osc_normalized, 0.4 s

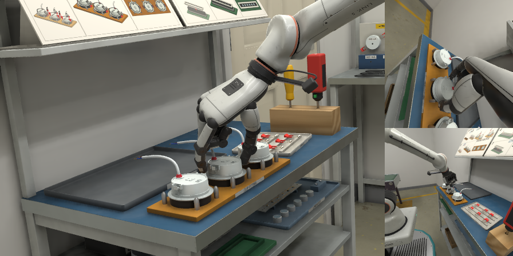R 520 194 57, 31 -11 -95, 37 93 1, 50, tips 21 18 177, 21 115 178, 9 62 103, -14 58 90, -31 56 81. Base. Camera -223 966 372, 72 -66 -22, -69 -72 -9

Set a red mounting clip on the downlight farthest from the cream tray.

[0.001, 0.000, 0.006, 0.000, 0.000, 0.000, 0.24, 0.002, -0.012, 0.000, 0.000, 0.009, 0.000, 0.000, 0.004, 0.009, 0.001, 0.000, 0.015, 0.009, -0.011, 0.020, 0.000, 0.000, 0.000]
